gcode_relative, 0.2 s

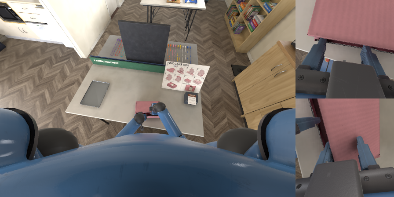R 406 -38 121, 27 21 -94, 96 1 28, 47. L 356 60 83, 36 0 -93, 1 -100 0, 72. Base. Head 0 63. Camera 90 1 967, 46 0 -89, 0 -100 0

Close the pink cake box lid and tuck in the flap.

T1 G91 G1 X-10.8 Y0.1 Z-7.5 A0.1 B0.0 C0.1 S79.9
T2 G91 G1 X-0.6 Y-0.3 Z3.0 A0.0 B0.0 C0.0 S72.0
